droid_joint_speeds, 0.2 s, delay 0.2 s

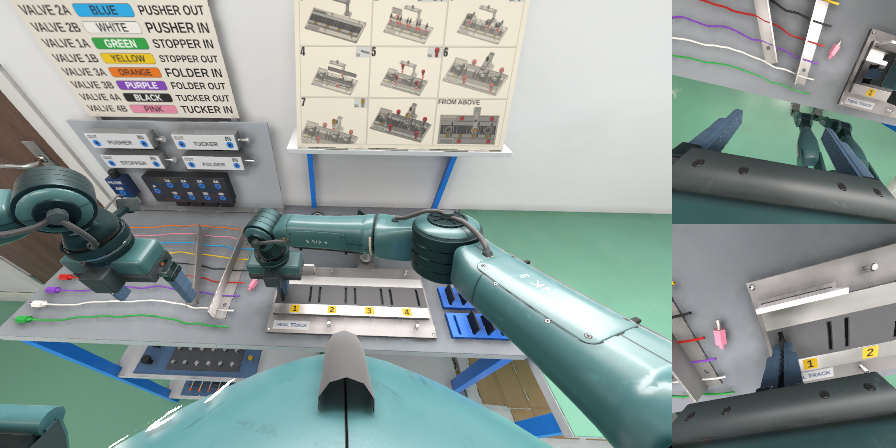R joints 71 -13 -97 62 -105 80 -102, 414 141 45, 0 0 -100, -1 -100 0, 3. L joints 102 84 -105 132 -91 87 -132, 314 326 187, 0 0 -100, 0 -100 0, 110. Torso joints 483. Base. Head 2 44. Camera 111 2 564, 72 2 -70, 3 -100 0

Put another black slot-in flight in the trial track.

[0.00, 0.00, 0.00, 0.00, 0.00, 0.00, 0.00, 0.84, 0.00, 0.00, 0.00, 0.00, 0.00, 0.00, 0.00, 0.00, 0.000, 0.000, 0.000, 0.00, 0.00, 0.00]
